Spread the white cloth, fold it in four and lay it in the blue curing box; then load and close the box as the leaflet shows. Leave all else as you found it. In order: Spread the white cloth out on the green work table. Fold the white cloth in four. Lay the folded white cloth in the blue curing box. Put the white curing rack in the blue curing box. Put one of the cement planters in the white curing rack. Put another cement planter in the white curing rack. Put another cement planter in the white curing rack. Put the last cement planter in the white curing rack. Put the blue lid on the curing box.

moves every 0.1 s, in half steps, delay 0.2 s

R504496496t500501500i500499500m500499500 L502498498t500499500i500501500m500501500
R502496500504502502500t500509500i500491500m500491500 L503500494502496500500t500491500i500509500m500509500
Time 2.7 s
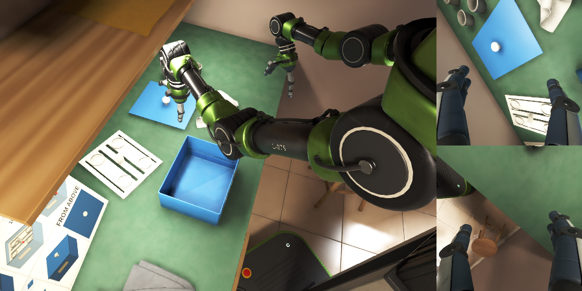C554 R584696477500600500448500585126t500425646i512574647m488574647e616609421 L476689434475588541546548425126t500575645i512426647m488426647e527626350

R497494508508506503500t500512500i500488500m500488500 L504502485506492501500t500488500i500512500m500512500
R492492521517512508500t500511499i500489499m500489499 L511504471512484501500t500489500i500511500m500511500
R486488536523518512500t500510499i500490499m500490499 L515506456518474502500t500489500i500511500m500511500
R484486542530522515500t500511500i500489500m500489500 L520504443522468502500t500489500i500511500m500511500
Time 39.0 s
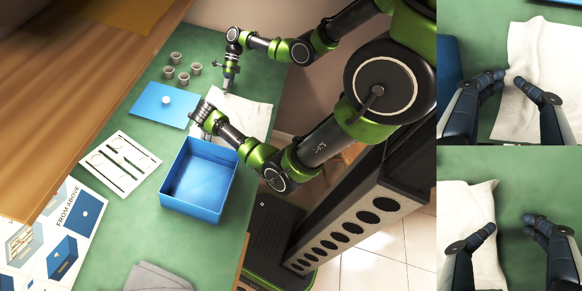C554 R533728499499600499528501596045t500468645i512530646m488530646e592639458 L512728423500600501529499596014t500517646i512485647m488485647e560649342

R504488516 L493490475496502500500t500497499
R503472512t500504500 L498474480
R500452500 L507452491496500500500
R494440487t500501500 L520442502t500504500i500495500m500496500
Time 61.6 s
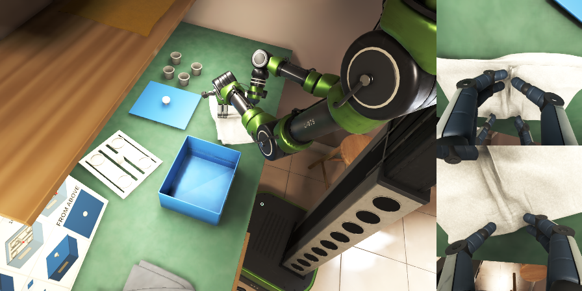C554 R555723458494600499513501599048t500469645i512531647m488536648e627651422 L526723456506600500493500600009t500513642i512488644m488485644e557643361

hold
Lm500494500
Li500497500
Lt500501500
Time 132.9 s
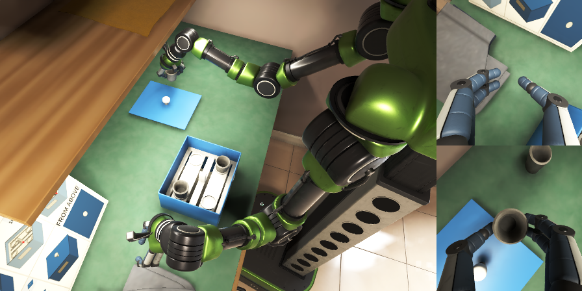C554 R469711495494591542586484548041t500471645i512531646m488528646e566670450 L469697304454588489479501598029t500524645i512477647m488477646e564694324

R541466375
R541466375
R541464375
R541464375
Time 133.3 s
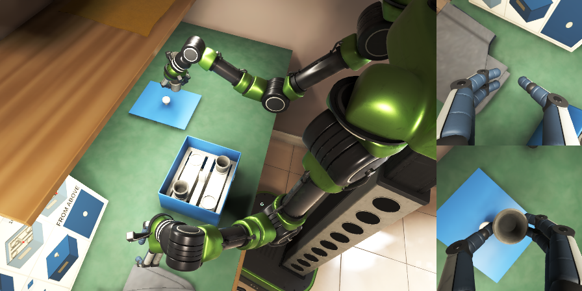C554 R476705473494591541587485548041t500471645i512531646m488528646e573678439 L469697304454588489479501598029t500524645i512477647m488477646e564694324

R541466375
R541466375
R543466377498500498500
R541466377
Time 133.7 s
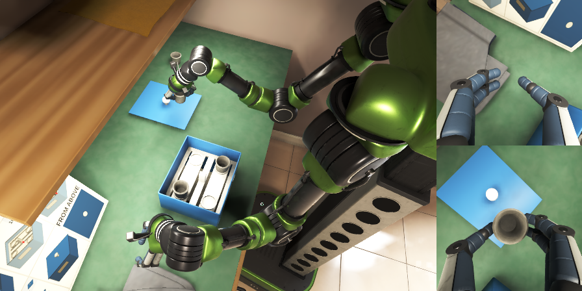C554 R483699451494591541587484548041t500471645i512531646m488528646e579683430 L469697304454588489479501598029t500524645i512477647m488477646e564694324

R541466377
R541466375
R541464375
R541466377
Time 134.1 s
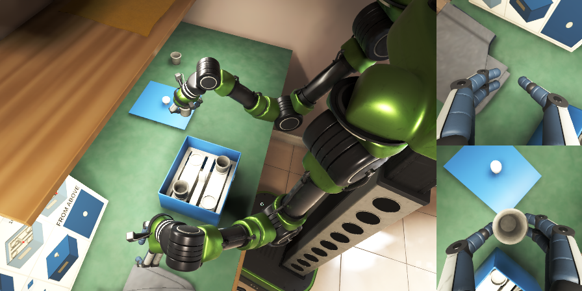C554 R489693429494591541586484548041t500471645i512531646m488528646e582684422 L469697304454588489479501598029t500524645i512477647m488477646e564694324

R539470381
R538478387
R533494402
R529512418
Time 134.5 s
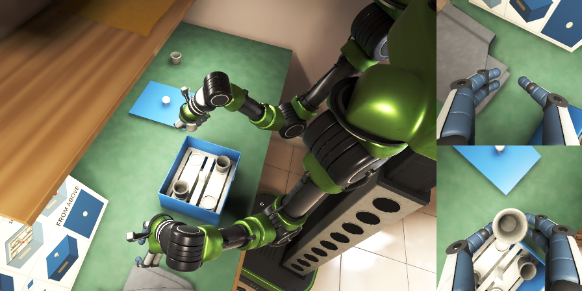C554 R496688407494591541586484548041t500471645i512531646m488528646e582684414 L469697304454588489479501598029t500524645i512477647m488477646e564694324

R523536439
R517554456
R509574475
R507586489498500500500
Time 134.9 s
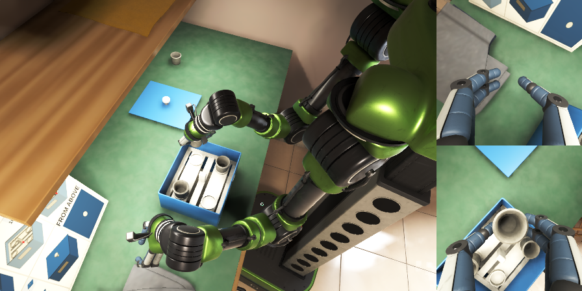C554 R501691393494591541586484548041t500471645i512531646m488528646e585684408 L469697304454588489479501598029t500524645i512477647m488477646e564694324

R504578498
R504560500
R502532500
R502514502
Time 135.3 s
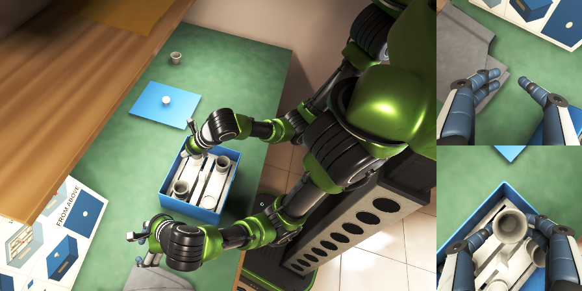C554 R501705390495591540586484548041t500471645i512531646m488528646e590687410 L469697304454588489479501598029t500524645i512477647m488477646e564694324

hold
hold
hold
R502502500
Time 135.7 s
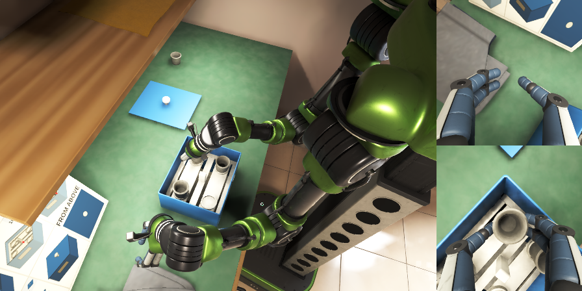C554 R501708391494592540586484548041t500471645i512531646m488528646e592687410 L469697304454588489479501598029t500524645i512477647m488477646e564694324

R502506500
R502514500
R502518500
R502516502
R502512502
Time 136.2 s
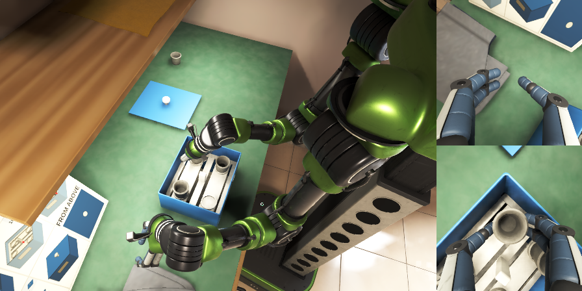C554 R501710390494592540586484548041t500471645i512531646m488528646e592687411 L469697304454588489479501598029t500524645i512477647m488477646e564694324

hold
hold
hold
Rt500512497i500489498m500490497
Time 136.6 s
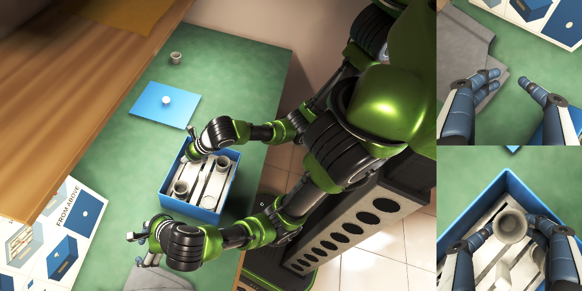C554 R501712391494592540586484548041t500471645i512531646m488528646e593688411 L469697304454588489479501598029t500524645i512477647m488477646e564694324

Rt500504499i500496499m500496499
Rt500499500i500501500m500501500
Rt500498500i500502500m500502500
Rt500497500i500503500m500503500
Ri500503500m500503500
hold
Rt500499500i500500501m500503500
R502496500t500499500i500499500
R502480500t500499500
R502458502
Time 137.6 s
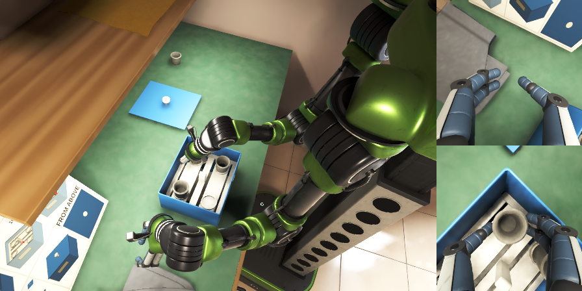C554 R501712391494592540586484548050t500466645i512535647m488532646e593688411 L469697304454588489479501598029t500524645i512477647m488477646e564694324

R503428506500502500500
R500410516500504502500t500495500i500504500m500505500
R496416537498506504500t500489500i500510500m500511500
R491438563497510506500
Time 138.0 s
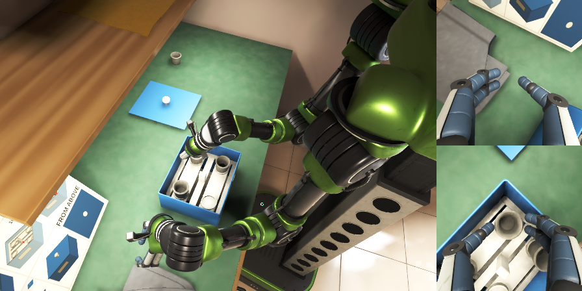C554 R501704391494592540587485547051t500465645i512534647m488534646e591687410 L469697304454588489479501598029t500524645i512477647m488477646e564694324

R484470592495514507500t500494500m500506500
R480494613495518509500
R478508625495520511500
R476514629493522513500
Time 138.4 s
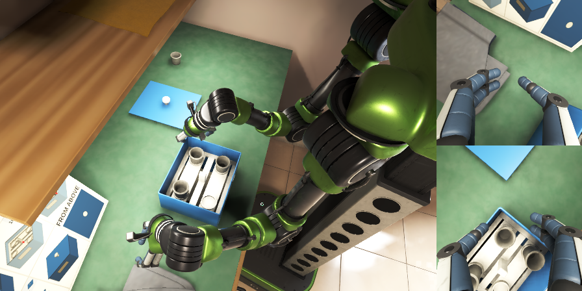C554 R498694403494592538590489542071t500455645i512543647m488543647e588686412 L469697304454588489479501598029t500524645i512477647m488477646e564694324

R476514631493522513500
R476516631493522513500
R476516631493522513500
R476516631493522513500
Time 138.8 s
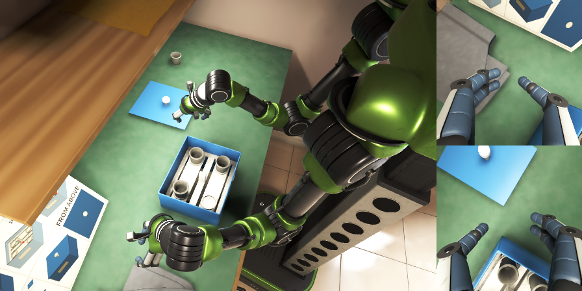C554 R494697425492593535595497530071t500455645i512544647m488543647e589687420 L469697304454588489479501598029t500524645i512477647m488477646e564694324

R476514631493522513500
R476514631493522511500
R476514631493522511500
R476516631493522511500
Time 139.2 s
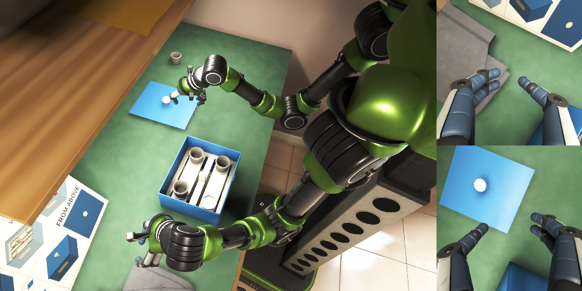C554 R489700448490594532598505517071t500455645i512544647m488543647e589688427 L469697304454588489479501598029t500524645i512477647m488477646e564694324

R476516629493522511500
R476514629493522511500
R476516631493522511500
R474514632493522511500
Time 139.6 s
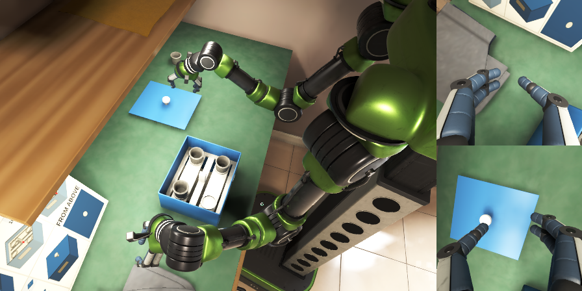C554 R484703471489595529599511503071t500455645i512544647m488543647e586686434 L469697304454588489479501598029t500524645i512477647m488477646e564694324

R476516631493522511500
R476514629493522511500
R476516629493522511500
R476514629493522511500
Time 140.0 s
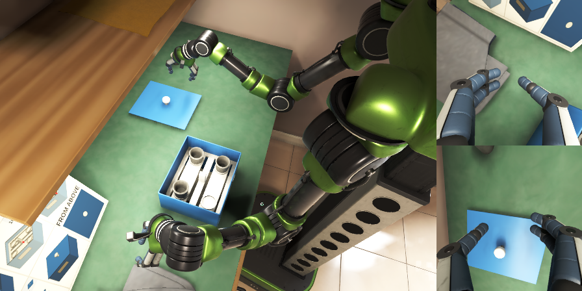C554 R480706495487596526598517489071t500455645i512544647m488543647e581682443 L469697304454588489479501598029t500524645i512477647m488477646e564694324

R476514631493522511500
R476514631491522509500
R476514629491522509500
R475514623491522509500
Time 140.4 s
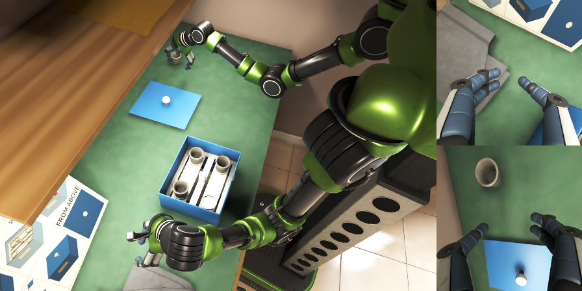C554 R475709518484596523594521475071t500455645i512544647m488543647e574675454 L469697304454588489479501598029t500524645i512477647m488477646e564694324

R481510601495518509500
R486506574497512506500
R494502541498508504500
hold
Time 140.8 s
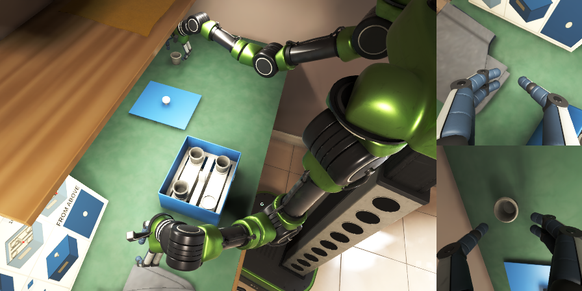C554 R471712538483596520589524462071t500455645i512544647m488543647e566662467 L469697304454588489479501598029t500524645i512477647m488477646e564694324

hold
hold
hold
hold
R502508500
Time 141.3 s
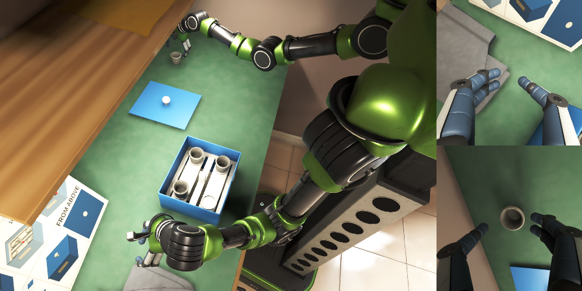C554 R470712542482596520588525460071t500455645i512544647m488543647e564657471 L469697304454588489479501598029t500524645i512477647m488477646e564694324

R500520500
R500540500500498500500
R500550500t500504500i500496500m500496500
R500548500t500505500i500495500m500495500
R502536502t500505500i500495500m500495500
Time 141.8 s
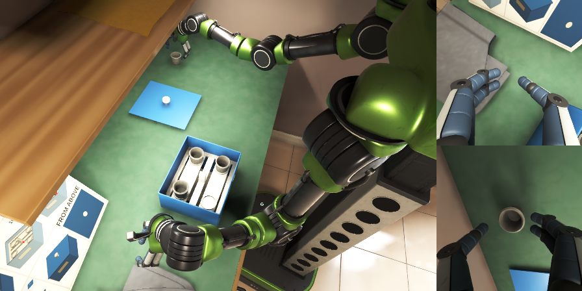C554 R470715542482596520588525460071t500455645i512544647m488543647e564656471 L469697304454588489479501598029t500524645i512477647m488477646e564694324

R502520500t500505500i500495500m500495500
R504508500t500505500i500495500m500495500
Rt500505500i500495500m500495500
Rt500505500i500495500m500495500
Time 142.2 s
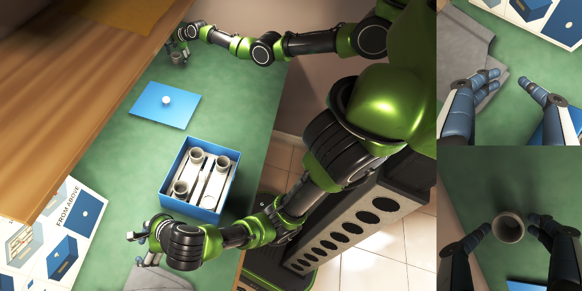C554 R470723542482596519588525460060t500461645i512538647m488538647e562653473 L469697304454588489479501598029t500524645i512477647m488477646e564694324

Rt500505500i500495500m500495500
Rt500499500i500495500m500495500
Rt500498500i500495500m500495500
Ri500499500m500495500
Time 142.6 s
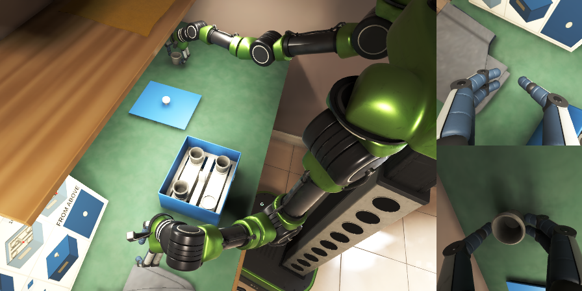C554 R470723543482596520588525460049t500466645i512533647m488532647e562653473 L469697304454588489479501598029t500524645i512477647m488477646e564694324

Ri500501500m500495500
Rt500503500i500498500m500498500
Rt500510498i500493498m500495498
R502496498t500516496i500488497m500490497
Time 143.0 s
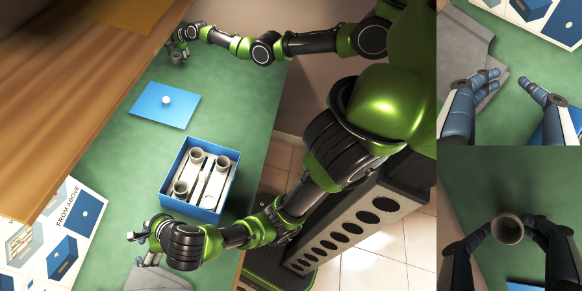C554 R470723542482596519588525460048t500464645i512530647m488528647e562653473 L469697304454588489479501598029t500524645i512477647m488477646e564694324

R502490498t500517496i500488497m500488497
R502482498i500486497m500486497
R504470500
R504462500m500486496
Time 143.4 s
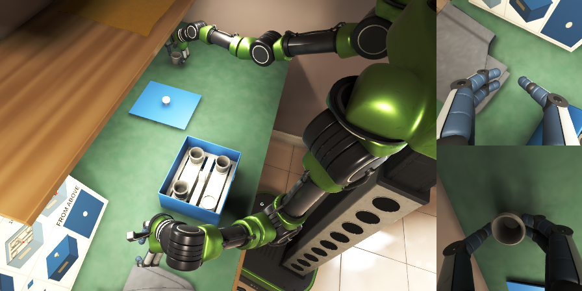C554 R470723542482596519588525460043t500468644i512528646m488528646e562653473 L469697304454588489479501598029t500524645i512477647m488477646e564694324

R504462500
R502470498
R502480498
hold
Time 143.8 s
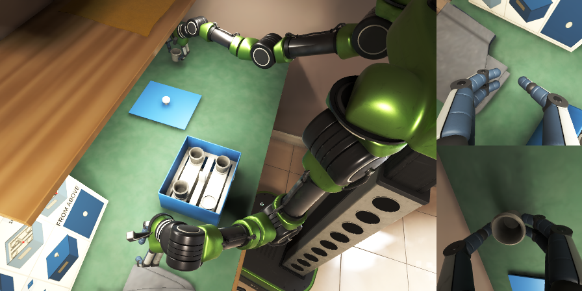C554 R470718543482596520588525460042t500468644i512528646m488527647e563655472 L469697304454588489479501598029t500524645i512477647m488477646e564694324

hold
hold
R506494481502494498500
R512488460502486496500
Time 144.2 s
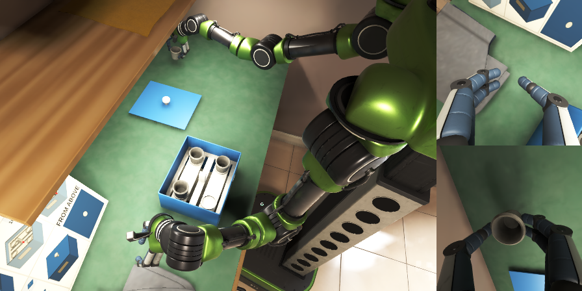C554 R470716542482596519588525460042t500468644i512528646m488527646e564656472 L469697304454588489479501598029t500524645i512477647m488477646e564694324

R520482425499476494500
R525474399499468492500
R529472380499462490500
R530470374499460490500
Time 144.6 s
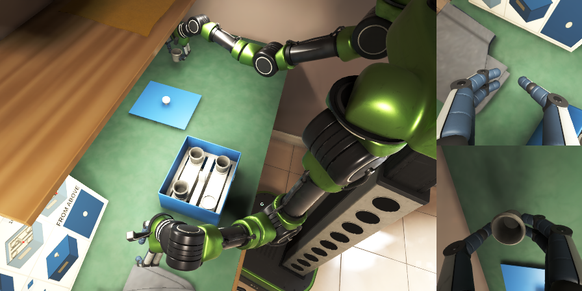C554 R472714534482597518592523469042t500468644i512528646m488527646e566661468 L469697304454588489479501598029t500524645i512477647m488477646e564694324

R530470374499458490500
R530470374499458490500
R530470374497458490500
R530470374497458492500
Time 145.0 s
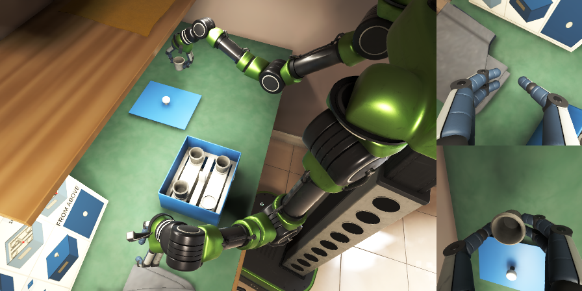C554 R476709513484598514598517492042t500468644i512528646m488527646e573673458 L469697304454588489479501598029t500524645i512477647m488477646e564694324

R530470372497456492500
R530470372497456492500
R530470374497458492500
R530470374495458492500
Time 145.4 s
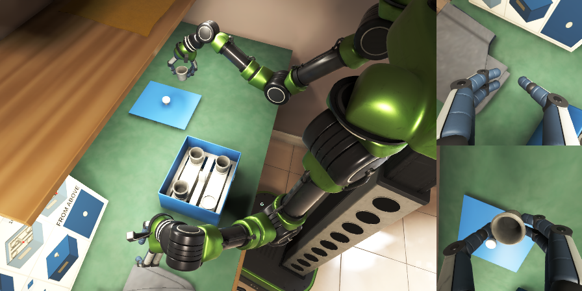C554 R481704490486598510598512518042t500468644i512528646m488527646e578679450 L469697304454588489479501598029t500524645i512477647m488477646e564694324

R530470374495458494500
R530470374495456494500
R530470374495456494500
R530470374495458494500
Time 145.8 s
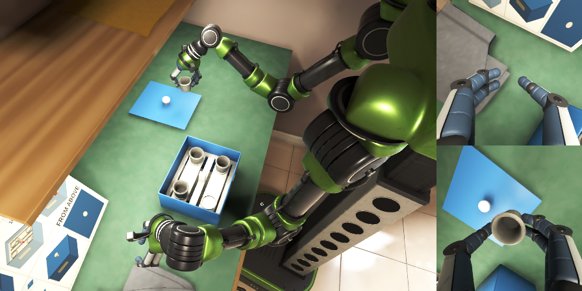C554 R486699468487599505590509542042t500468644i512528646m488527646e581682443 L469697304454588489479501598029t500524645i512477647m488477646e564694324

R530470374496458496500
R530470374496458496500
R530470374496456496500
R530470374496456496500
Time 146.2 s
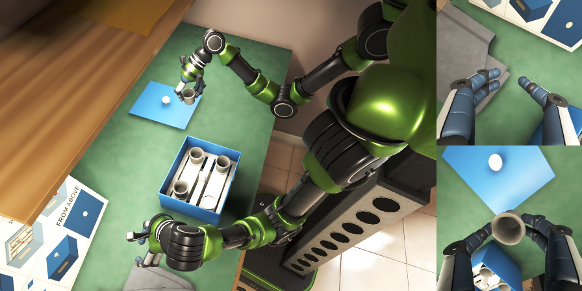C554 R491694446489599500577508563042t500468644i512528646m488527646e583684437 L469697304454588489479501598029t500524645i512477647m488477646e564694324

R530470374496458498500
R530470374494458499500
R531470376494458499500
R531470376494458499500
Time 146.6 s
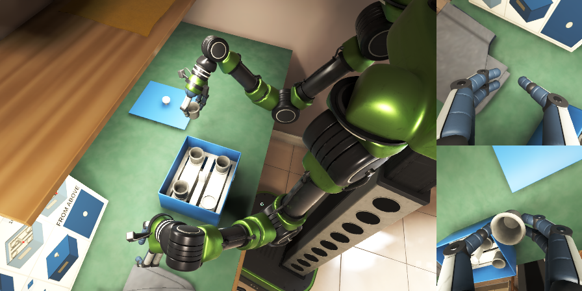C554 R496689423491600496558508581042t500468644i512528646m488527646e582684431 L469697304454588489479501598029t500524645i512477647m488477646e564694324

R529470376494458501500
R529470376494458501500
R531470378494458501500
R533470376494458501500
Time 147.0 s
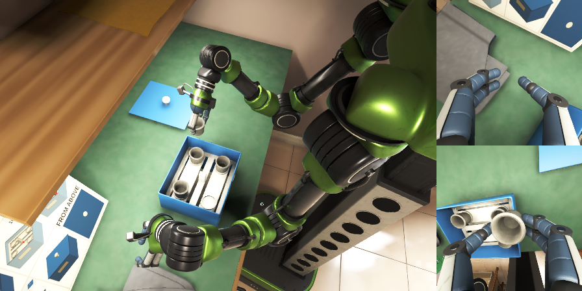C554 R501684401493599491536511593042t500468644i512528646m488527646e580683425 L469697304454588489479501598029t500524645i512477647m488477646e564694324

R533470376494458503500
R531470378494458503500
R529474380492458503500
R528480386492460503500
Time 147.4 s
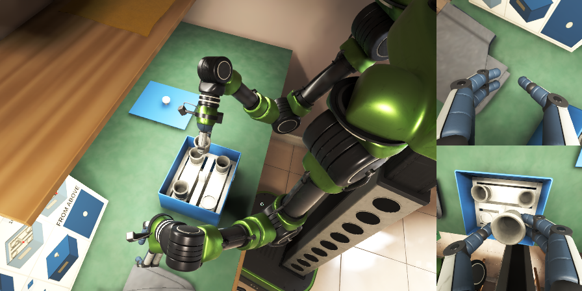C554 R506679379495599487510514599042t500468644i512528646m488527646e577681417 L469697304454588489479501598029t500524645i512477647m488477646e564694324

R527496398494466503500
R523510413494470503500
R519532432496476502500
R514550448496482502500
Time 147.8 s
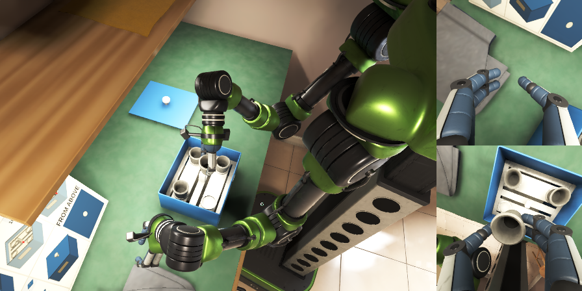C554 R511677359497598483487517598042t500468644i512528646m488527646e574678409 L469697304454588489479501598029t500524645i512477647m488477646e564694324

R512572466496488502500
R508590481
R505604493
R504606500
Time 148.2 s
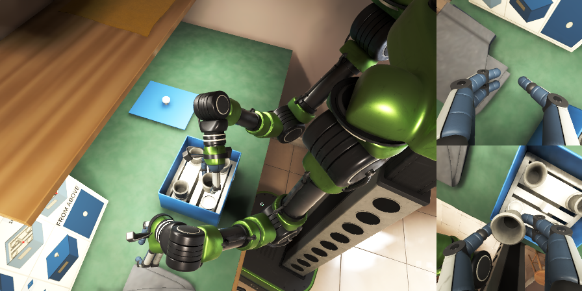C554 R513686350498598480477518595042t500468644i512528646m488527646e577680406 L469697304454588489479501598029t500524645i512477647m488477646e564694324

R502588502
R502564502
R502534500
R502514500
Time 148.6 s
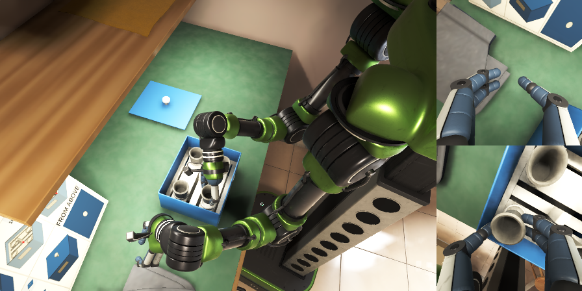C554 R513704349498598480476519595042t500468644i512528646m488527646e584684408 L469697304454588489479501598029t500524645i512477647m488477646e564694324

hold
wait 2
R502500504
R500506504
R500512504
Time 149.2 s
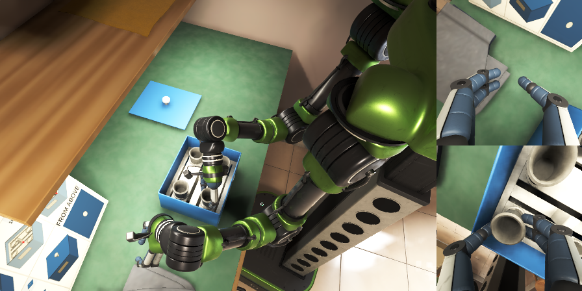C554 R513707349497598480476519595042t500468644i512528646m488527646e585684409 L469697304454588489479501598029t500524645i512477647m488477646e564694324

R500516504502500500500
R502516504
R502512502
hold
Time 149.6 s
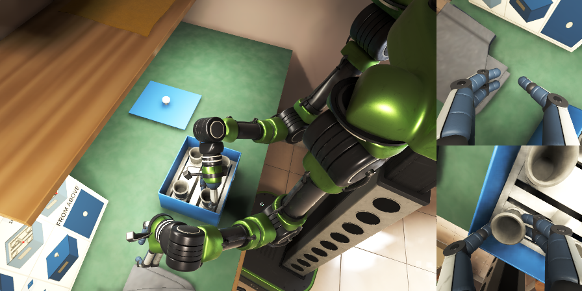C554 R513709350498598480476519595042t500468644i512528646m488527646e586685409 L469697304454588489479501598029t500524645i512477647m488477646e564694324

R502504500
hold
hold
hold
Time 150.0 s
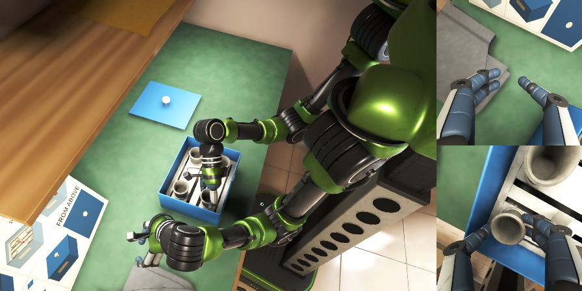C554 R513710350498598481476518595042t500468644i512528646m488527646e586685409 L469697304454588489479501598029t500524645i512477647m488477646e564694324

Rt500507499i500493498m500493498
Rt500500499i500500501m500500501
Rt500499500i500502500m500502500
Rt500498500i500503500m500503500
Rt500497501i500504500m500503500
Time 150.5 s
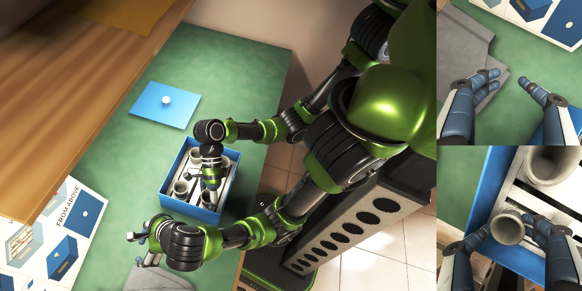C554 R513711350498598481476518595045t500466644i512528647m488528647e586685409 L469697304454588489479501598029t500524645i512477647m488477646e564694324

Rt500498500i500503500
Rt500498500
hold
R502488502t500501500i500502500m500502500
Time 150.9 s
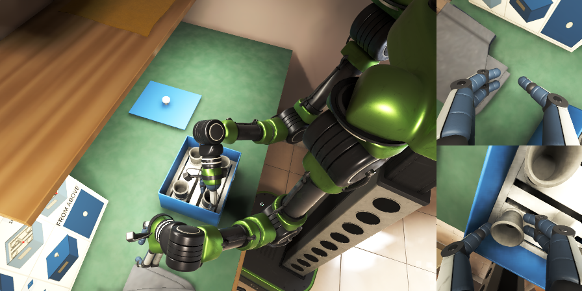C554 R513711350498598481476518595051t500463645i512532646m488531647e586685409 L469697304454588489479501598029t500524645i512477647m488477646e564694324

R502470502i500503500m500504500
R502440502
R502408502
R499392508500502500500t500500501
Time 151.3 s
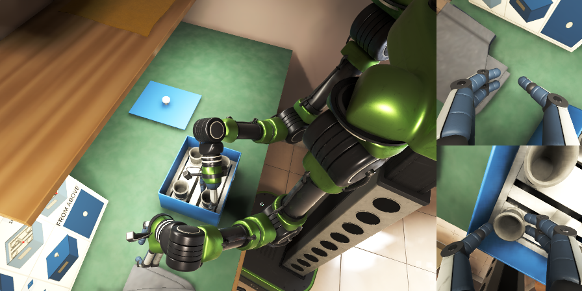C554 R513708350498598481476518595052t500464645i512534646m488533647e585685409 L469697304454588489479501598029t500524645i512477647m488477646e564694324

R496396519502506500500
R490416533504512498500
R485438550504520498500
R477464567506528497500
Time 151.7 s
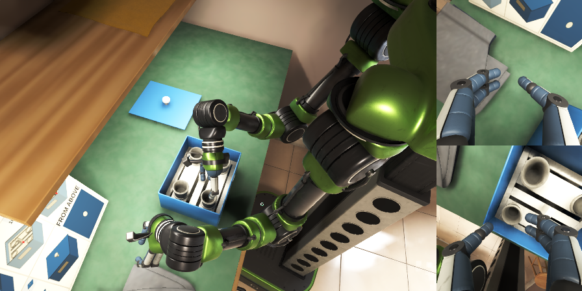C554 R512691352497598481478518596054t500464646i512535646m488535647e580682407 L469697304454588489479501598029t500524645i512477647m488477646e564694324

R471490584508534497500
R464510596510538497500
R461522603510542497500
R459526607510544499500
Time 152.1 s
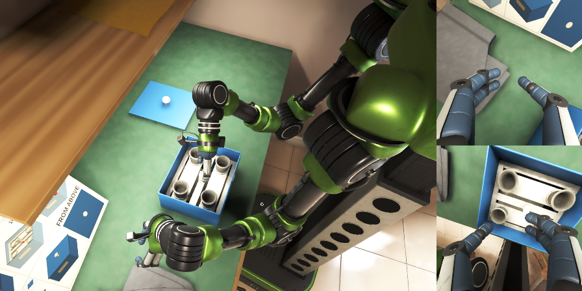C554 R507685364496599485495514599054t500464646i512535646m488535647e577680410 L469697304454588489479501598029t500524645i512477647m488477646e564694324

R459528607510544499500
R460528609510544501500
R462528609508544501500
R462528609508544503500
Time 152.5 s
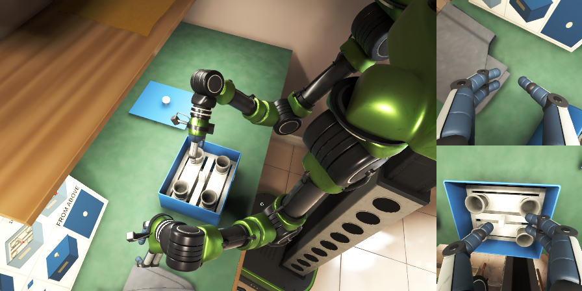C554 R499690383495600492522509597054t500464646i512535646m488535647e578682416 L469697304454588489479501598029t500524645i512477647m488477646e564694324

R459528607508544503500
R459528607510544503500
R459528607509544505500
R460528609509544505500
